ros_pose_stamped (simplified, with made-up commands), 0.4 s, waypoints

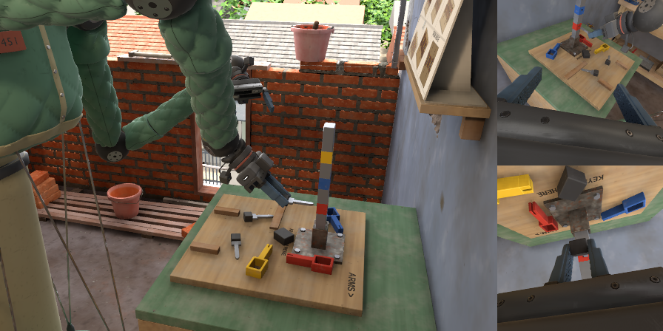R 677 209 140, 74 12 -66, -16 99 0, 23. L 467 503 251, 62 -66 -41, -73 -68 -1, 110. Camera 970 -678 652, -36 83 -42, 92 40 1
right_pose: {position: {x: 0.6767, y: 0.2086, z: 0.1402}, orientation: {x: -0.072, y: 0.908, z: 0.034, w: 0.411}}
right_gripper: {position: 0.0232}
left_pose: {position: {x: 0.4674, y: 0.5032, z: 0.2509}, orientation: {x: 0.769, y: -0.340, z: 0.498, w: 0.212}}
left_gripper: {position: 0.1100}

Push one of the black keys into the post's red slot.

right_pose: {position: {x: 0.6846, y: 0.2104, z: 0.1411}, orientation: {x: -0.072, y: 0.908, z: 0.034, w: 0.412}}
right_gripper: {position: 0.0000}
left_pose: {position: {x: 0.4673, y: 0.5033, z: 0.2509}, orientation: {x: 0.768, y: -0.341, z: 0.499, w: 0.211}}
